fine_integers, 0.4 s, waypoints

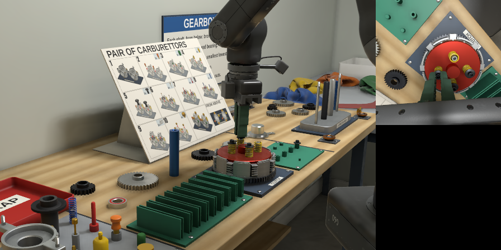R 290 -339 96, 0 0 -100, -14 99 0, 8. Base. Camera 544 720 394, -12 -96 -26, -99 12 1
29045,-33899,9585,-2212,31299,12,778,0,0,0

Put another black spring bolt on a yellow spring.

28848,-33925,9497,9519,29971,56,0,8,6,10
